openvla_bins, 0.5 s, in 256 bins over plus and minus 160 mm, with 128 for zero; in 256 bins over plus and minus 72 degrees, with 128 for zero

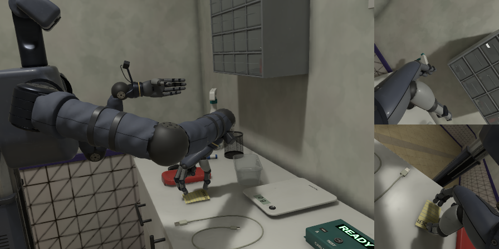R 24 192 961, 7 97 25, -97 13 -21, 48, tips 15 15 125, 24 78 125, 6 79 126, -10 41 66, -21 39 59. L -43 -165 1250, 90 1 -43, -42 20 -88, 96, tips 15 12 123, 21 -106 124, 4 -106 125, -13 -107 122, -28 -104 102. Camera 1300, -7 -97 -23

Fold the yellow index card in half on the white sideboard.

129 150 133 127 129 128 129 128 128 128 128 128 128 128 128 128 128 128 128 128 128 128 128 128 128 128 128 128 255 128 128 128 128 128 128 128 128 128 128 128 128 128 128 128
